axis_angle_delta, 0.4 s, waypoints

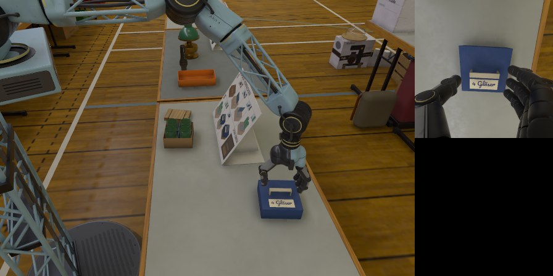R 769 -394 120, 0 0 -100, 87 -49 0, 98, tips 0 -61 176, 30 59 178, 0 60 178, -30 59 178. Base. Camera 208 -919 893, 35 70 -62, 89 -46 -1

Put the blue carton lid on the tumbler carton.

position: 0.1 -0.3 -3.6; rotation: 0.03 -0.90 0.44 0.1; gripper: 7.1; thumb: 0.0 1.1 0.0; index: 0.0 -1.4 0.0; middle: 0.0 -1.4 0.0; ring: 0.0 -1.4 0.0
base: 0.0 0.0 0.0
